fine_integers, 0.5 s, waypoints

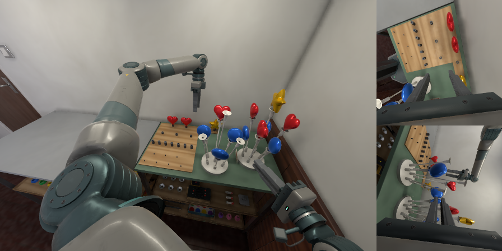R 499 86 240, 52 84 -12, 6 10 99, 9. L 627 525 251, -10 -7 -99, 86 49 -12, 62. Base. Head 46 38. Camera 114 65 650, 54 57 -62, 72 -69 0
49932,8620,23977,5795,20326,18031,949,62668,52543,25116,-15478,-26715,1769,6159,0,0,0,8057,6631

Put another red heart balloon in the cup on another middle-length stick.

49952,8624,23987,5797,20323,18032,975,64890,64415,12716,-14150,-27986,25,6159,0,-2,4,8035,6632
